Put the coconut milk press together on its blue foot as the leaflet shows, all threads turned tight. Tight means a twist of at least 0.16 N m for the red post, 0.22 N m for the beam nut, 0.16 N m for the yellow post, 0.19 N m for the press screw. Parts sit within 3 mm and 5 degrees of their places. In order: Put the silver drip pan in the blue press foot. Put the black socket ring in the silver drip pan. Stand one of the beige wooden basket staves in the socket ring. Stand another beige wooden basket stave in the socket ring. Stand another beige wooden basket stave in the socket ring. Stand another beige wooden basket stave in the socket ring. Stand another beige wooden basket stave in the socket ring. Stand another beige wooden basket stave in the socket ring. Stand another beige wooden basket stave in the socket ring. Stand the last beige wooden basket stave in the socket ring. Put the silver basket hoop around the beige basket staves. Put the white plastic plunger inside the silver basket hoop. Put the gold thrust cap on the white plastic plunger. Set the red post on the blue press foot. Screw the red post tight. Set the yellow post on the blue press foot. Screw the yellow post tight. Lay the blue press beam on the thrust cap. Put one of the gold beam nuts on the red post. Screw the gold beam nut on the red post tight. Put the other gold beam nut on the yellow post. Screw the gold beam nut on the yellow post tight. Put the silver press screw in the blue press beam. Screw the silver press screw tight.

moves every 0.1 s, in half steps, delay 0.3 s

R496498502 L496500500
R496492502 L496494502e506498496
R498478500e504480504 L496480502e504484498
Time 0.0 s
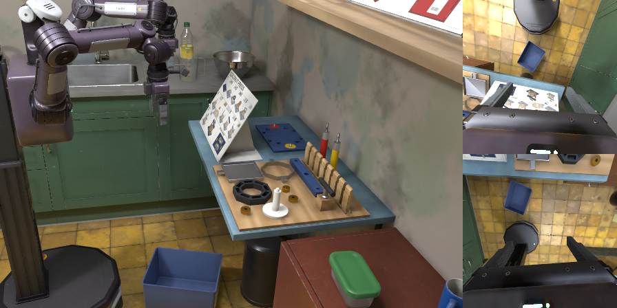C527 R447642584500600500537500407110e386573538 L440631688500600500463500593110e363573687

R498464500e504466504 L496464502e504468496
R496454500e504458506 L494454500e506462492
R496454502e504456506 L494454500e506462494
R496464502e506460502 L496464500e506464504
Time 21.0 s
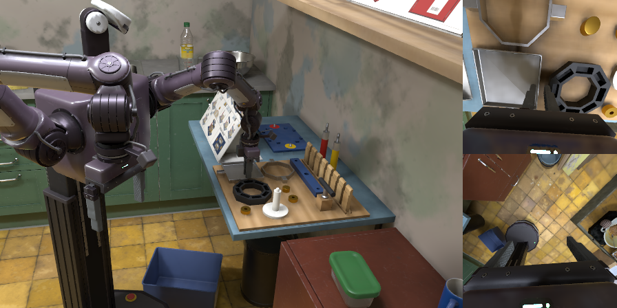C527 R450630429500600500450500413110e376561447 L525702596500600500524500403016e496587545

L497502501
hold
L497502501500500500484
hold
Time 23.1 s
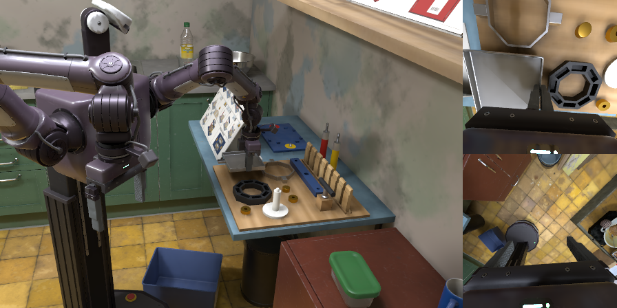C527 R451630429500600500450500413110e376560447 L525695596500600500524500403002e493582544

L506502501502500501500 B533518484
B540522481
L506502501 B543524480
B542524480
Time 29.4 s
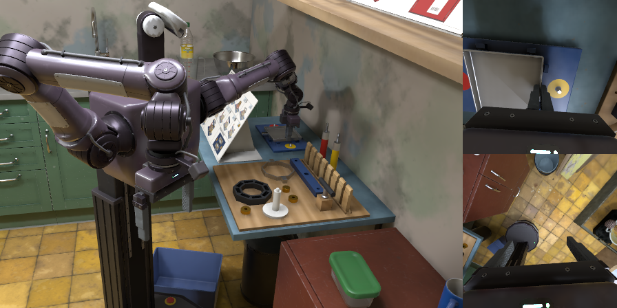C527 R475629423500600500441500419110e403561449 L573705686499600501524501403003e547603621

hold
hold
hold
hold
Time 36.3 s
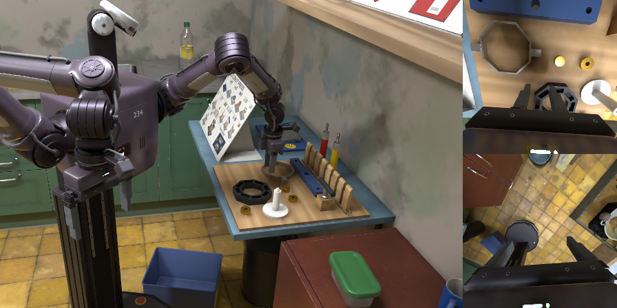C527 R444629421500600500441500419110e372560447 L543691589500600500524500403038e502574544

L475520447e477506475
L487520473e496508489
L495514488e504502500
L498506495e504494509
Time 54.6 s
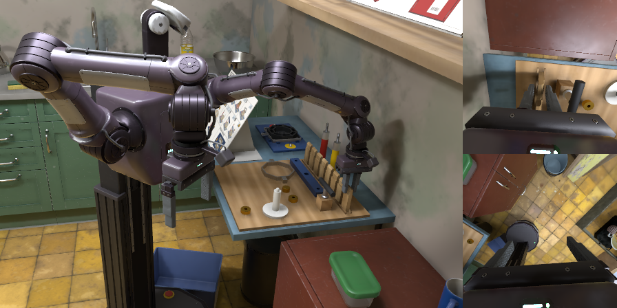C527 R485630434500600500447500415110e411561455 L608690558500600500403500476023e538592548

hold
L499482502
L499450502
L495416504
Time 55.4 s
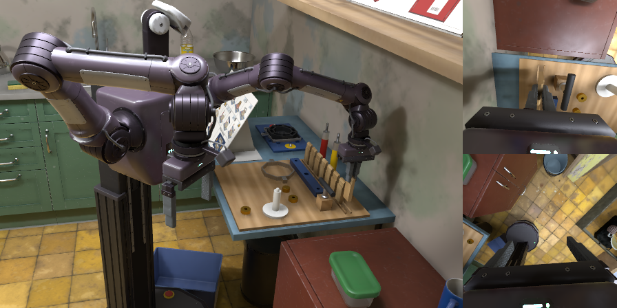C527 R485630434500600500447500415110e411560455 L608677558500600500403500476009e535587548

L467452564e478456526
L460488576e483478509
L455514589e493498496
L451528599e503506495
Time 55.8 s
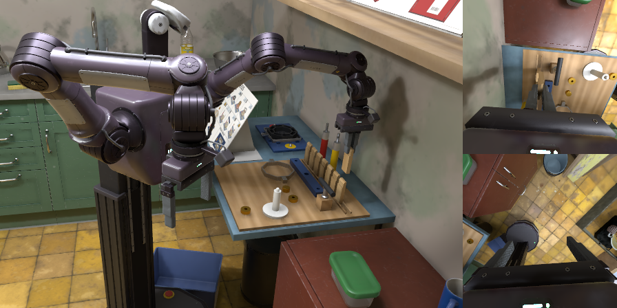C527 R485630434500600500447500415110e411560455 L603655566500600500403500476009e529575553

L450532605e512510500
L451530611e522510510
L454526614e529510522
L458522615e536510533
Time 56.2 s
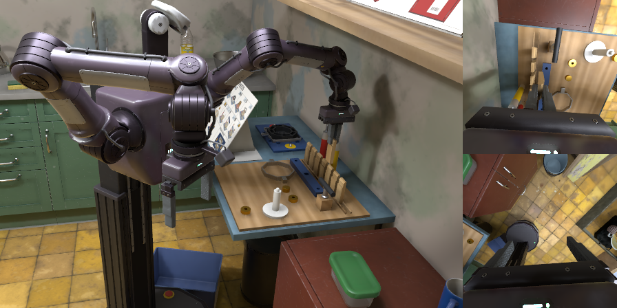C527 R485629434500600500447500415110e411560455 L593659587500600500403500476009e527572554

L462518617e539510544
L463516618e542510555
L463514618e541510564
L464512616e539510572
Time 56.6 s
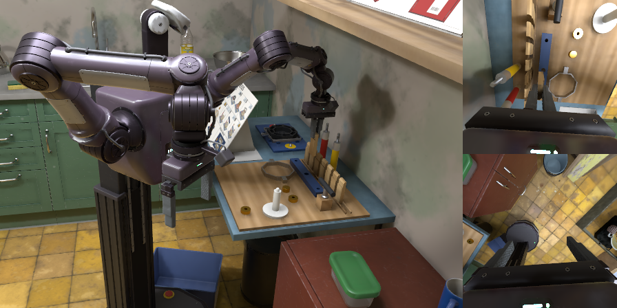C527 R485629434500600500447500415110e411560455 L584664612500600500403500476009e532574559

L464512616
L462512617
L462512617
L462512617
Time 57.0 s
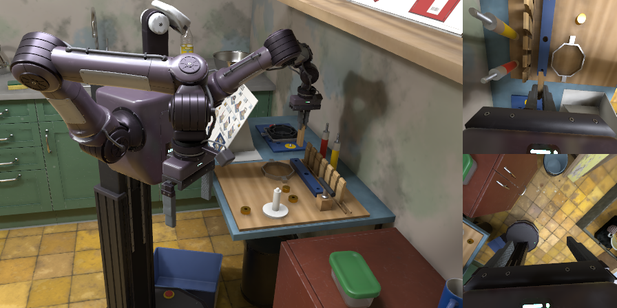C527 R485629434500600500447500415110e411560455 L576668638500600500403500476009e541575573

L460512616
L460512616
L460512616e487516606
L461514609
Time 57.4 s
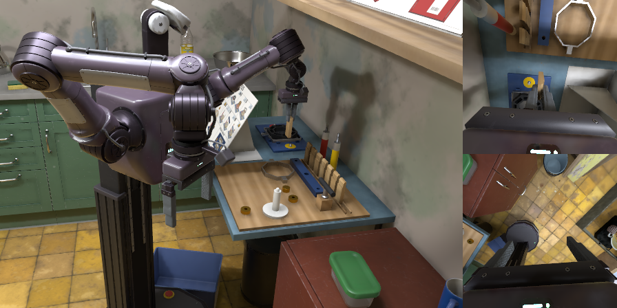C527 R485629434500600500447500415110e411560455 L568671665500600500403500476009e547579593

L465516600501500498500
L473518577
L483520545
L491516523
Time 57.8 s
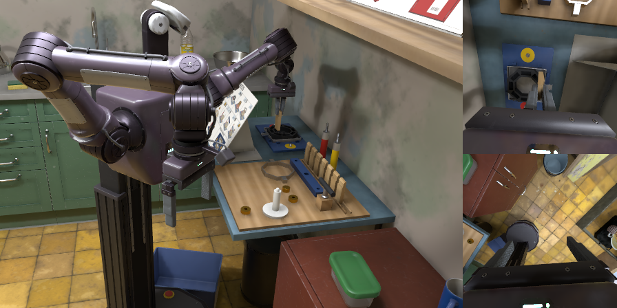C527 R485629434500600500447500415110e411561455 L560675690500600499403500476009e545583617

L495508509
L495502504
hold
hold
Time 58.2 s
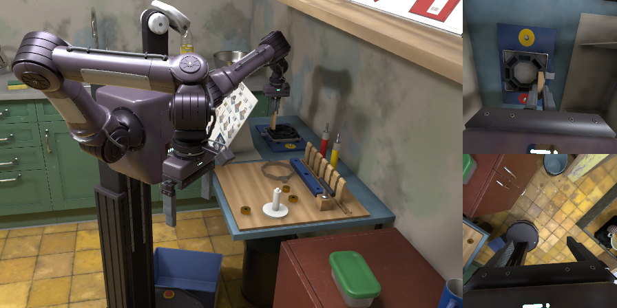C527 R485629434500600500447500415110e412561455 L557679700500600500403500476009e542588628

hold
hold
hold
hold
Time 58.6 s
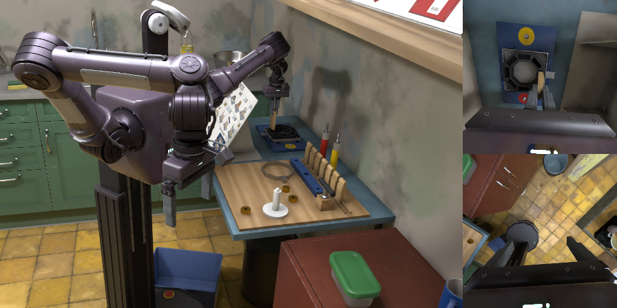C527 R485629434500600500447500415110e412561455 L557679700500600500403500476009e542589629

L497498498
L496498495
hold
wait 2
L497510501
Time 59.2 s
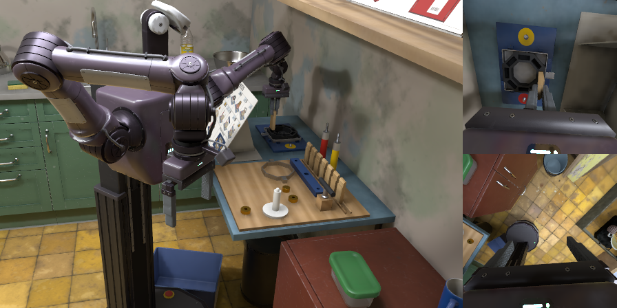C527 R485629434500600500447500415110e412561455 L557679700500600500403500476009e542588629

L497522501
L498522499
L498520499500500500500
L497518498
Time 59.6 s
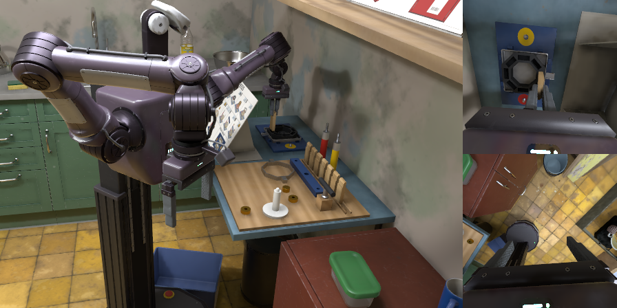C527 R485629434500600500447500415110e412561455 L556681700500600500403500476009e542589629

L497516498
L497508498
hold
hold
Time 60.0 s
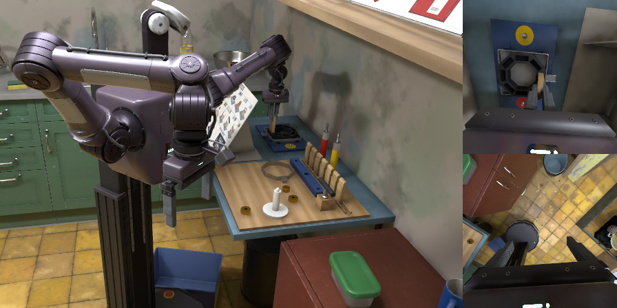C527 R485629434500600500447500415110e412561455 L557686700500600500403500476009e543591630

L498502499500500500514
hold
hold
L497500501
hold
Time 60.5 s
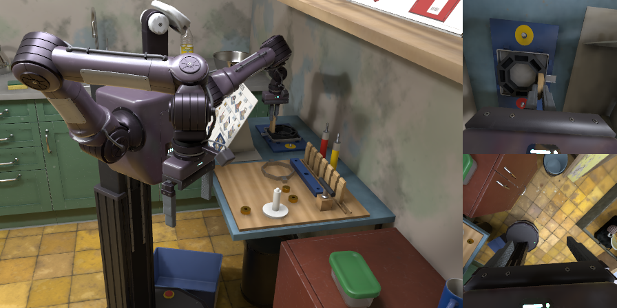C527 R485629434500600500447500415110e412561455 L557687700500600500403500476009e543592630

hold
L497480498
L498452499
L503440483
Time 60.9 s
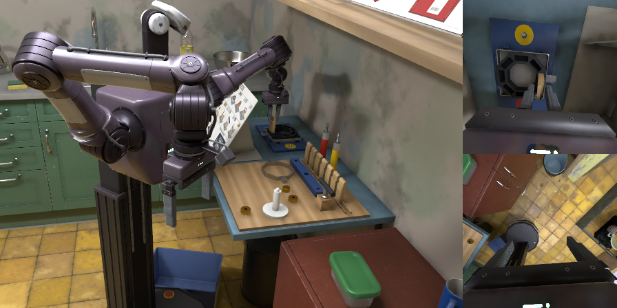C527 R485629434500600500447500415110e412561455 L557687700500600500403500476023e543592630

L510444459
L520456431
L528470401e519466409
L534482383
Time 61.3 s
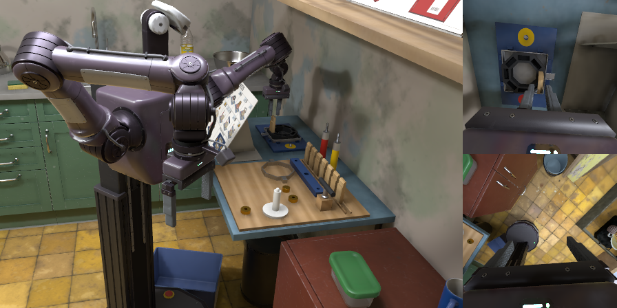C527 R485629434500600500447500415110e412561455 L557679698500600500403500476023e543588627

L535488377
L535494377
L534500379
L536506380
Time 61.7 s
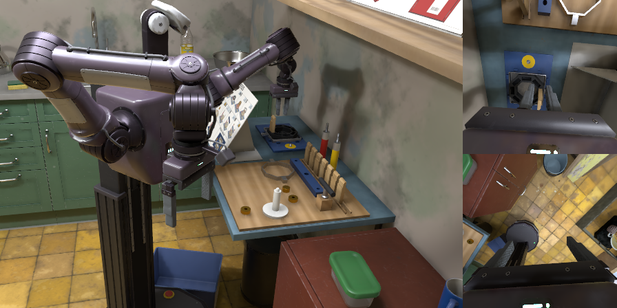C527 R485629434500600500447500415110e412561455 L564672678500600500403501476023e547581607

L539508379e483492411
L543506379e475492420
L545504380e474496427
L545506380e474500434
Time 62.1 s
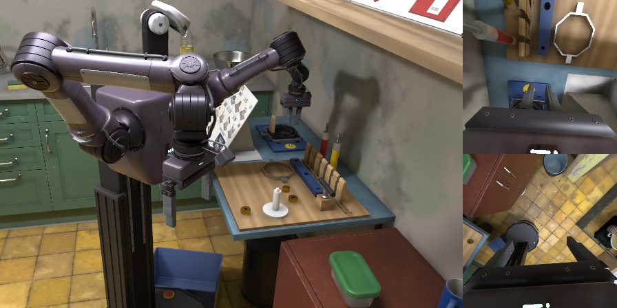C527 R485629434500600500447500415110e411561455 L572672650500600501403500476023e547579583

L545506383e473500443
L547506384
L548504382
L548504382498502499500
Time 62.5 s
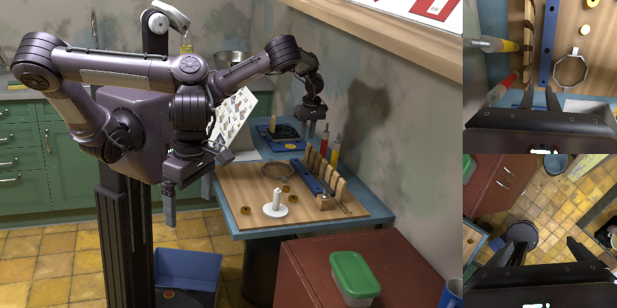C527 R485629434500600500447500415110e411560455 L582674623500600500403500476023e541578566

L547506384
L545508387e495508485
L544510394e502510492
L535514416e507514495
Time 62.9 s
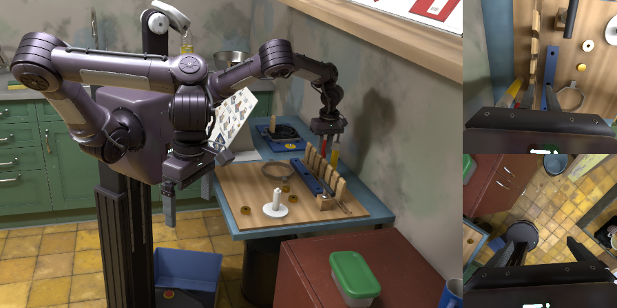C527 R485630434500600500447500415110e411560455 L594676597500600501403500476023e535579556

L521518448
L510516476
L504510489
L500504496
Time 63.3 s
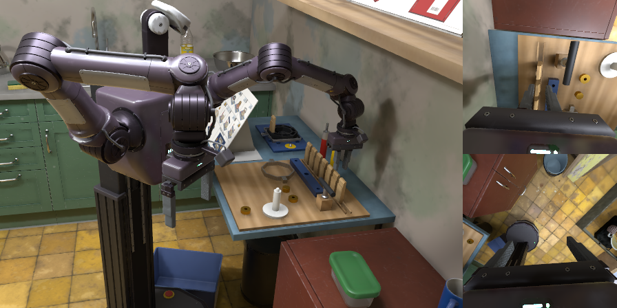C527 R485630434500600500447500415110e411560455 L603678573500600500403500476023e535581552

hold
hold
hold
hold
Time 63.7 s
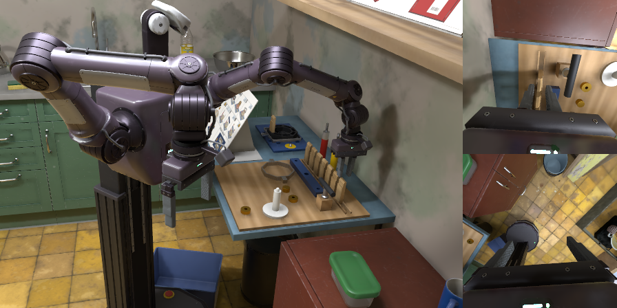C527 R485629434500600500447500415110e411561455 L605681569500600500403500476023e535583552

hold
hold
hold
L500500504
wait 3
L498516503
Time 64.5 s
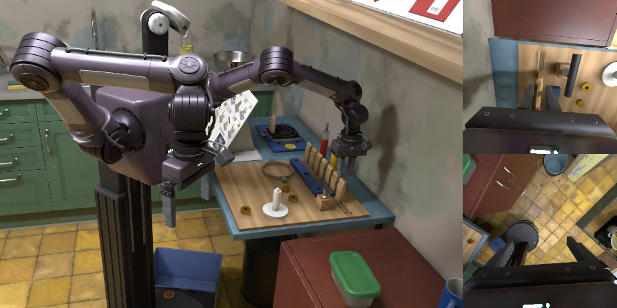C527 R485630434500600500447500415110e411561455 L605681569500600500403500476023e536583552

L498534503
L499540502
L499536502500498500500
L499520502
hold
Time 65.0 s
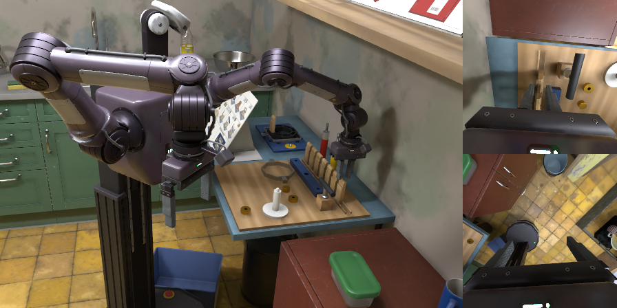C527 R485630434500600500447500415110e411561455 L605685570500600500403500476023e537585552

hold
hold
L497498501
L497500501500500500477
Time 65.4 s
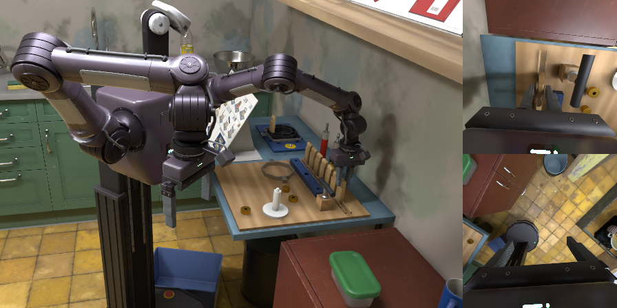C527 R485630434500600500447500415110e411561455 L605690570500600500403500476023e538588551

hold
hold
hold
hold
hold
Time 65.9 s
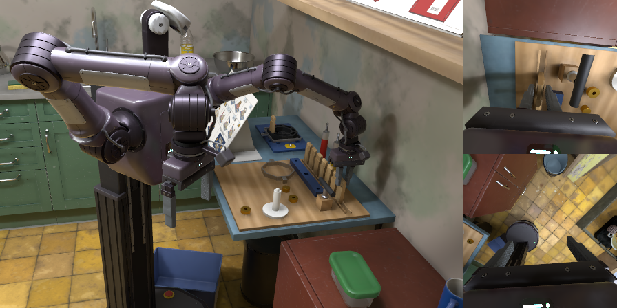C527 R485630434500600500447500415110e411561455 L605690570500600500403500476023e538588551

L499478502
L499446502
L495412504
L491386511
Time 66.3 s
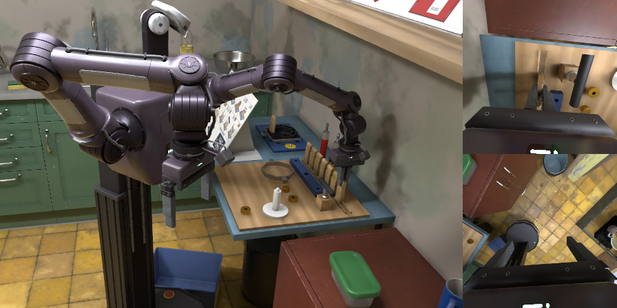C527 R485630434500600500447500415110e411561455 L605690570500600500403500476009e538588551

L485382521500496500500e472440528
L475398534499492502500
L467436548499488502500
L461480558500486500500
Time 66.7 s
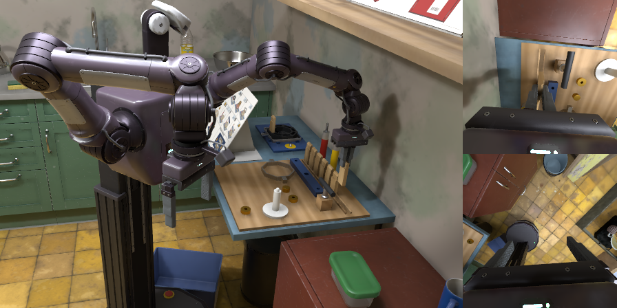C527 R485630434500600500447500415110e411561455 L604669571501600500403501475009e533579553

L456516571500484500500
L448536588500480500500
L445544602500474500500e514508508
L445544609502470501500e525508521
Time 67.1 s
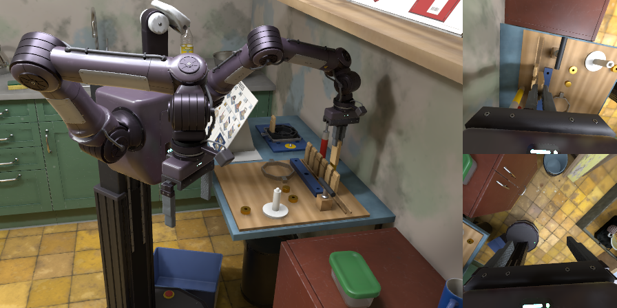C527 R485629434500600500447500415110e411560455 L597658582501600499406500466009e527571556

L453538616502468501500e534508534
L460530620502468501500e541508549
L463524622500468500500
L467518624501472498500
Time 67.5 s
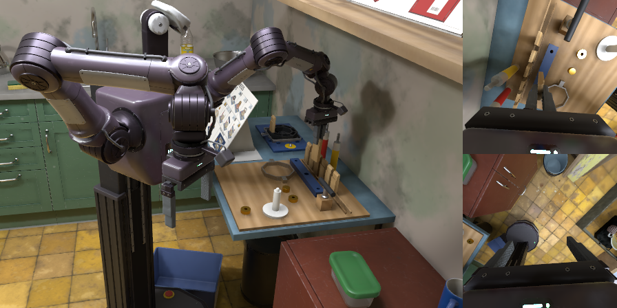C527 R485629434500600500447500415110e411561455 L585668605500600500415500447009e530572558

L467512624502476501500
L466508626502480501500
L466506626500484500500
L467504624501484498500e515508597
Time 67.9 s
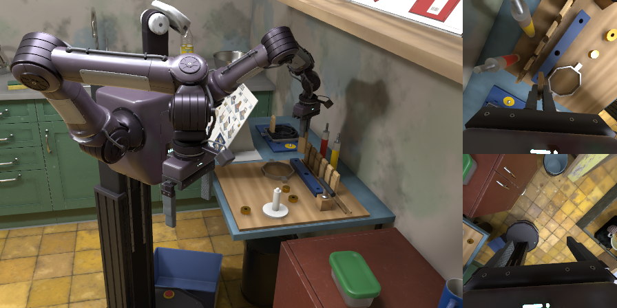C527 R485629434500600500447500415110e411561455 L577673633500600500430500429009e539573571

L465504623501486498500e507510599
L465502623500488500500e500516602
L467504620502488501500e494518601
L470508610503488499500
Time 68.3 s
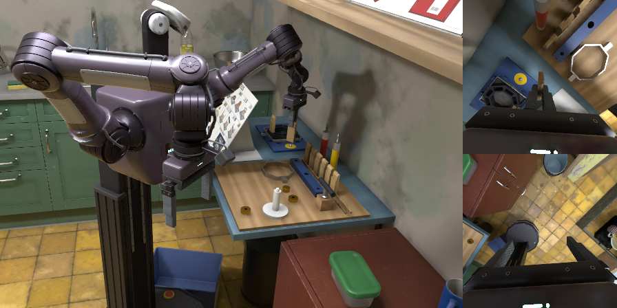C527 R485629434500600500447500415110e411561455 L570675661500600500440500420009e545576592

L475512583501490498500
L482516550
L490514524503498499500
L496508511
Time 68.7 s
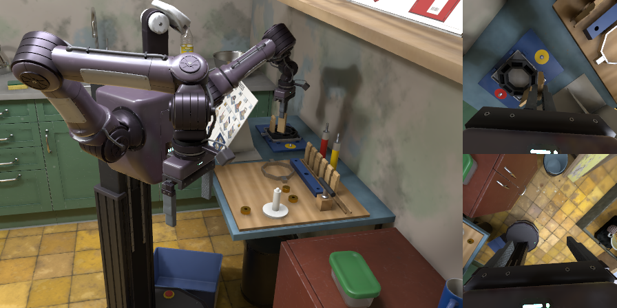C527 R485629435500600500447500415110e411560455 L564677686500600500447500415009e543580615

hold
hold
hold
hold
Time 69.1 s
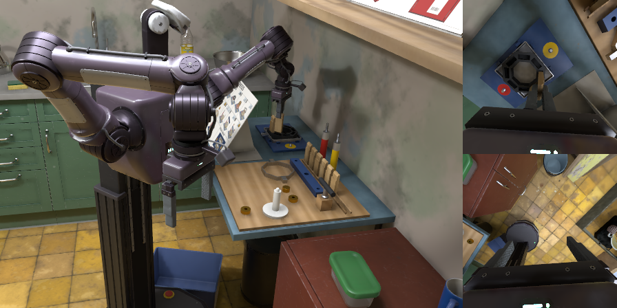C527 R485630434500600500447500415110e412560455 L562680692500600501448501414009e542583622

hold
hold
hold
hold
L497498498
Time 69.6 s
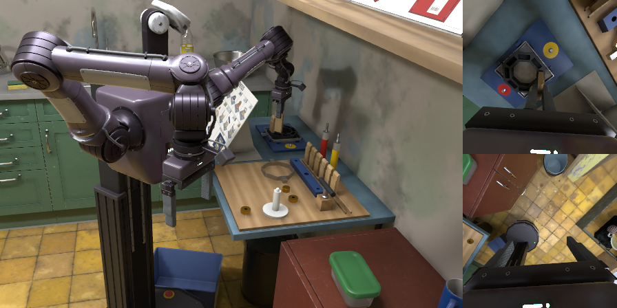C527 R485629434500600500447500415110e411560455 L562680692500600501448501414009e542583622

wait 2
L497500501497500501500
L497506501
L497510501
L497510501
L497512498
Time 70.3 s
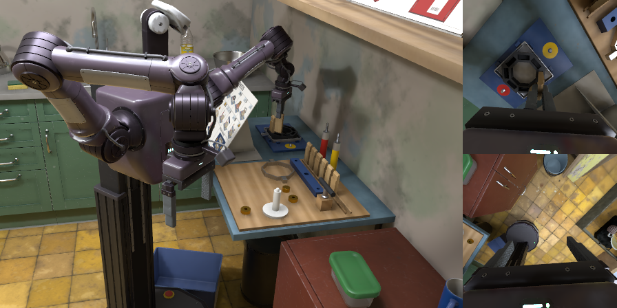C527 R485629434500600500447500415110e412560455 L562680692500600500448499414009e542583623

L497516498
L496520500
L497520501
hold
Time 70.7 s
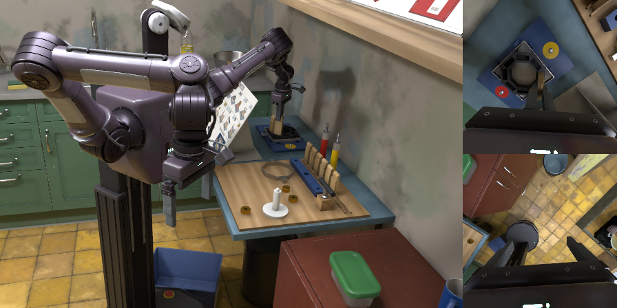C527 R485629434500600500447500415110e412560455 L562683692500600500448499414009e543584624

L498500499
hold
hold
L497498501500500500514
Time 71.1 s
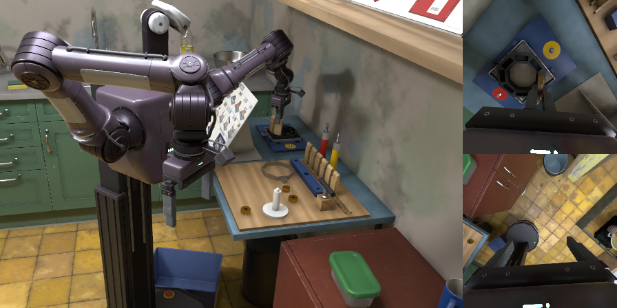C527 R485629434500600500447500415110e412560455 L562687692500600499448499414009e543586625

hold
hold
L497498498
hold
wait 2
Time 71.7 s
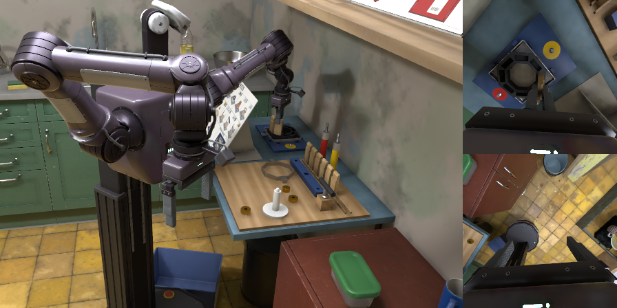C527 R485629434500600500447500415110e412560455 L562687692500600499448499414009e543586625

hold
hold
hold
L497486501
